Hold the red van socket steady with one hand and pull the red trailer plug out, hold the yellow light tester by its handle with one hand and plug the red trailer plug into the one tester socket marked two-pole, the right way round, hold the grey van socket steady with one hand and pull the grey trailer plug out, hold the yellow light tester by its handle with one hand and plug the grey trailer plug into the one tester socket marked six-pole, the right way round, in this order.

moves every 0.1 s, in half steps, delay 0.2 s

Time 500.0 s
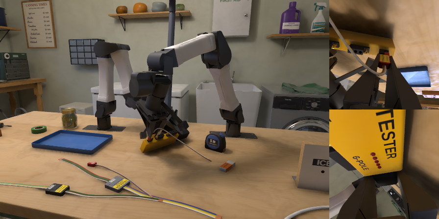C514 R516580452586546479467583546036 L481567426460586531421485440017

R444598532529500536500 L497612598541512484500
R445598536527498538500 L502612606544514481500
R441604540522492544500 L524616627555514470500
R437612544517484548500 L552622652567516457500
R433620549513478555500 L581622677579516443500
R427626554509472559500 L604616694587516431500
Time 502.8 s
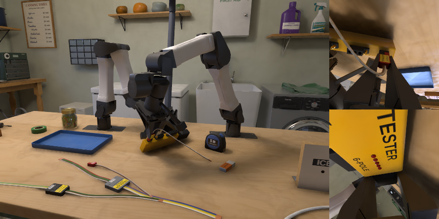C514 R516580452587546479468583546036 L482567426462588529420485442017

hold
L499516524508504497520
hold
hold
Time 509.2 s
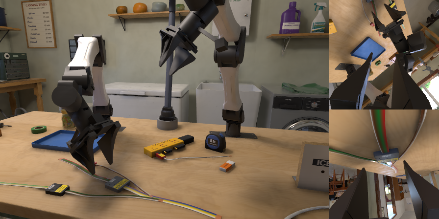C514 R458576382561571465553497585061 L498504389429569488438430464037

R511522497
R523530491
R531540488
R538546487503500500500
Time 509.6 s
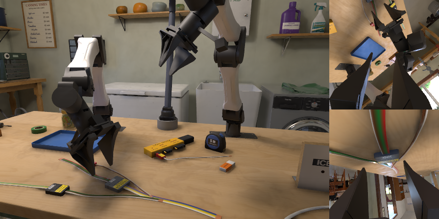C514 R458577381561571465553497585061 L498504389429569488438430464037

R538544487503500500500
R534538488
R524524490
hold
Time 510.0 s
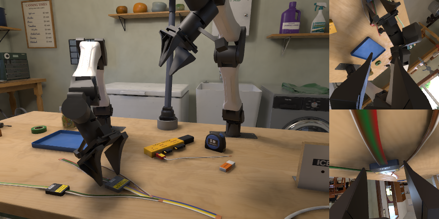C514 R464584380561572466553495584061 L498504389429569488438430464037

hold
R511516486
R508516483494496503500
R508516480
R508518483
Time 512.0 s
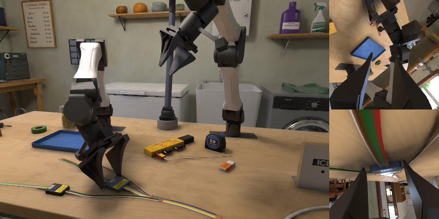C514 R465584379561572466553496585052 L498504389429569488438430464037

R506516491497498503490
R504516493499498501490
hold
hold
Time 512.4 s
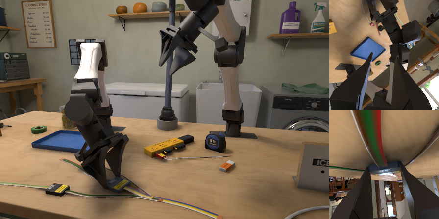C514 R465584378561571465552497585048 L498504389429569488438430464037

hold
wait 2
R504490490496498501500 L508510497514488503534
R507462487494498500500 L513526493527476504500
R518426487493494499500 L520546491544464504500
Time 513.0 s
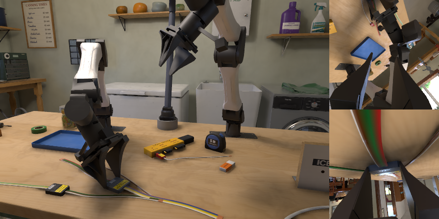C514 R465584378561571465552497585048 L498504389429569488438430464037

R531392491491488494500 L525560494555456504500
R555368495489480489500 L531566497564446506500
R579362499486474483500 L534570500569440506500
R600382503487468479500 L534564503572436506500
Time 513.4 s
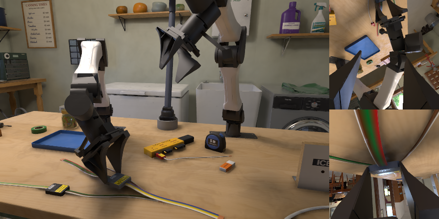C514 R467578377561572467551496586048 L501509388429570489448438441071

R612406512490464476500 L531548508572432506500
R616420519493464473500 L528540511571432508500
R613432524494464475500 L524544515572432506500
R596450527496468479500 L523546517575432506500
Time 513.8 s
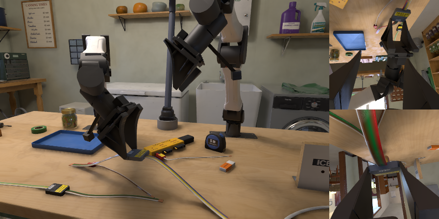C514 R480561378572564474536496593048 L507518389431572492479469407071

R574464525498474484500 L519540515572432506500
R545478517 L517534514572432506500
L514530511572432506500
R514490503 L510524510572432506500
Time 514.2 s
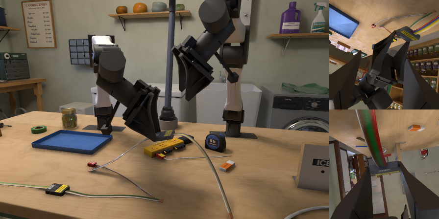C514 R496551382583554486519496598048 L511524392431572494518510402071

L509522508572432506500
L506520506572432506500
L507518501572432506500
L504516499572432506500
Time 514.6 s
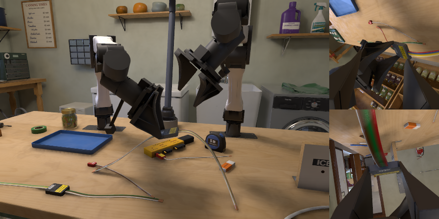C514 R498550383584553488517495598048 L514528394431572496553547429071

L503514494572432506500
L503512489574432505500
L504510484574432505500
L505508480572432506500
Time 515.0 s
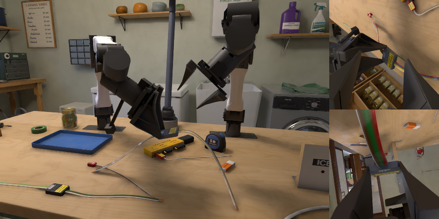C514 R498550383584553488517495598048 L515529395430571498570568479071

L508508477572434506500
L508510474575434506500
L510510470574434508500
L508514466574434508500
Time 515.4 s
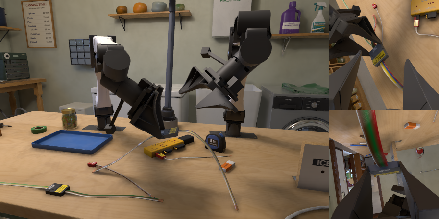C514 R498550383584553488517495598048 L516530393429570500566566536071

L508518463572434506500
L503514466565440505500
L497514475555448507500
L480520486541462507500
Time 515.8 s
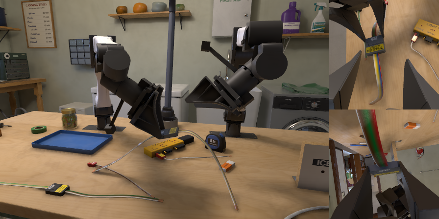C514 R498550383584553488517495598048 L517531387427568501541543581071

L469524497527476507500
L475514503514486506500
hold
hold
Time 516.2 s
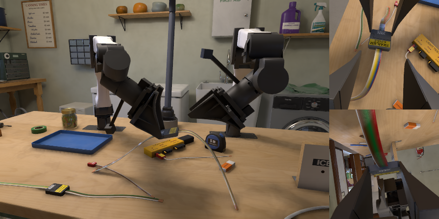C514 R498550383584553488517495598048 L515536384425567501517518597071

hold
L483514500500504508500
L472538497502506513500
L460552498503506514500
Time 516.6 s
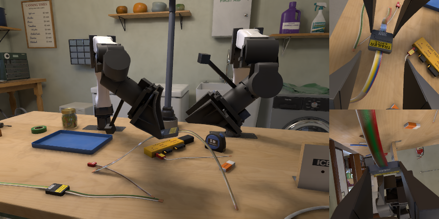C514 R498550383584553488517495598048 L513537384425566501515515598071

L456556502506504511500
L453556508
L456548510506500503500
L468534510
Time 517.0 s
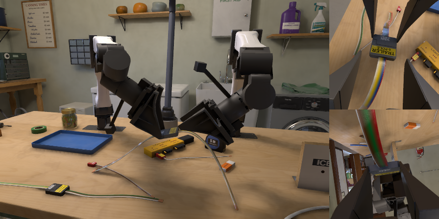C514 R498550383584553488517495598048 L508543383421561502516517597071

hold
hold
L496512501
L496512501503500500460
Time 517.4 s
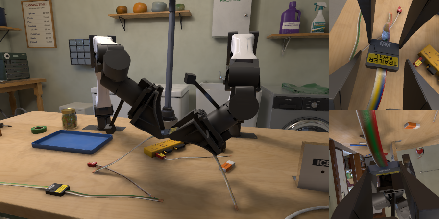C514 R498550383584553488517495598048 L502548384420560503516516597071

L496512501503500500460
L497512503503500500460
L497510503504502499490
L497510503504502499490
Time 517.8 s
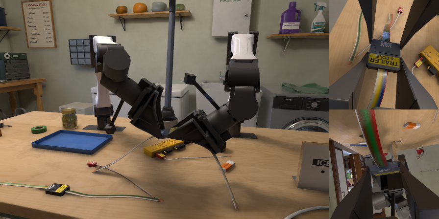C514 R498550383584553488517495598048 L502548384420560503515517597048

L497510503504502499490
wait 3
L497510503
hold
hold
R446540501516514518500 L529510479500490492500
R381584507534530542500 L562508454497478486500
R322620530553544566500 L590508437493468479500
R269646550569556584500 L619504418491458475500
R253652558574564590500 L629502408490452473500
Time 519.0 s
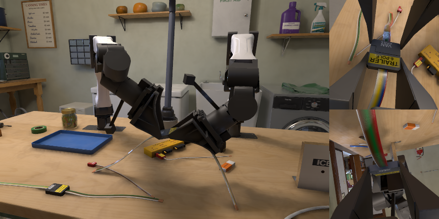C514 R496551383582556488519494598048 L503548384421561502515516598048

R246654562579568591500 L633502401487448473500
R247654563579568591500 L631502401
R252652565576562588500 L629500405487452473500
R270646560566550581500 L617498421488460477500
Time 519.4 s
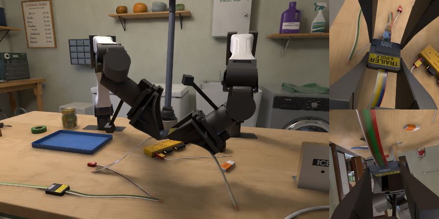C514 R494553382581558486522492597048 L504549383421562501513515598048

R284642554557538576500 L605496435488468480500
R288640553556536574500 L604496440490470482500
R284642554557540576500 L605496435490468482500
R266648559569554581500 L618498420488458477500
R250654566579566588500 L629500403490450473500
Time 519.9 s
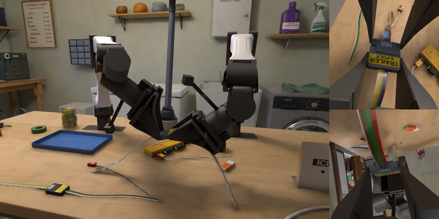C514 R495553382581557487520494598048 L504549383421562501514516598048

R248654569580568590500 L631500401490450473500
R250652569579564588500 L628498407488452475500
R267646563567550583500 L615496423490462479500
R284640557557538576500 L604494437490470482500
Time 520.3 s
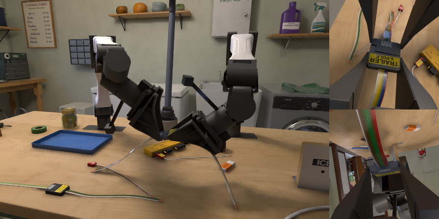C514 R494553382581557486522492597048 L505549382422562500513516598048

R287640557556536574500 L604494440490470485500
L604494437
R276642557564548580500 L608494427490464482500
R266646559569554584500 L614494418491460480500
R264646560570556583500 L614494418
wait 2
R280640556569558579500 L607494417491458480500
R290634552569560576500 L602496416
R291632550 L602498416
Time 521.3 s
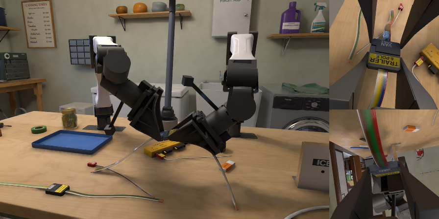C514 R495553382581557487520494598048 L505550383422563500513516598048

R294632550564556574500 L600496418490460482500
R311622544553542569500 L590494434490470485500
R326616540543532562500 L582494448491476489500
R329614540542528560500 L580492453493478490500
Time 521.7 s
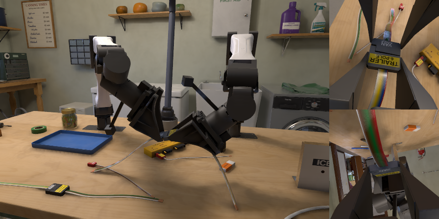C514 R495553382581557487521492597048 L504550383422563500513515598048

R328616538543532562500 L583494450
R319620541552540565500 L589496441493472487500
R309624543556546569500 L593496434493468485500
R309624543559548569500 L594496433493466485500
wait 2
R286636553567558577500 L607498420491460480500
R263646559576566586500 L621500408491452477500
R260648562577568587500 L622500407
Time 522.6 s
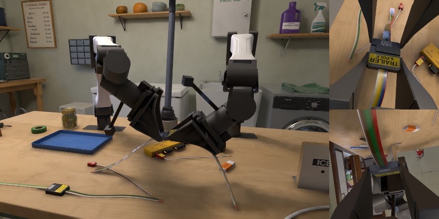C514 R495553382582556487520494598048 L504550383422563500514516598048

R264646563574562584500 L619500410
R284638557562546577500 L607496428489464483500
R304630551552532570500 L593494445490474487500
R307630549547530569500 L591494450491476489500
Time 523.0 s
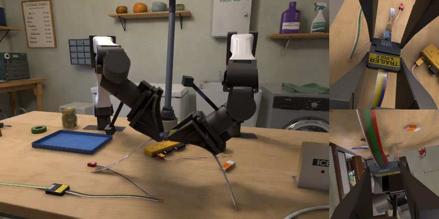C514 R495553382581557486522492597048 L505550382422563500513515598048

R304630549552534570500 L594494447
R294634550559546574500 L598496434493468485500
R284638554564552577500 L603498424493462482500
R284638554566554579500 L604498423
R284638554
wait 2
R257648565577564587500 L619498407491454477500
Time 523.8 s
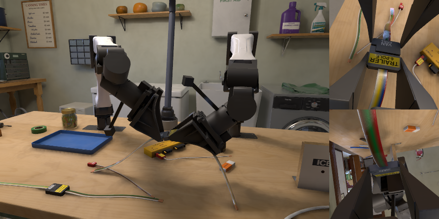C514 R495553382581557487519494598048 L505550383422563500514517598048

R233656575586574595500 L633500393490446476500
R229656576587574597500 L635500391488446475500
R235656576583568595500 L632500397488450475500
R259648569570550586500 L617498418488460480500
R280642562557534579500 L601494437490472485500
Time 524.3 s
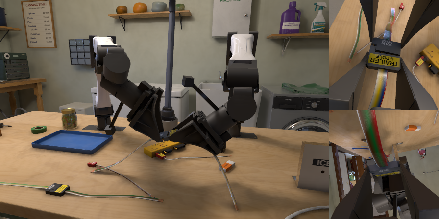C514 R494554382581557486523492597048 L505550382422563499512516598048

R284642560554532576500 L600494441491474486500
R281642560 L601494437491472486500
R270648560566548581500 L607496425491464483500
R260650565574558587500 L614496415491458480500
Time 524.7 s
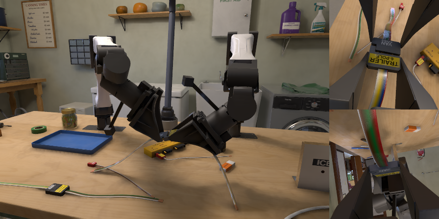C514 R495554382581557487520494598048 L505550383422563500514517598048

R259650566574560587500 L615498414491458480500
L615498414491458480500
hold
R259650566 L614496415
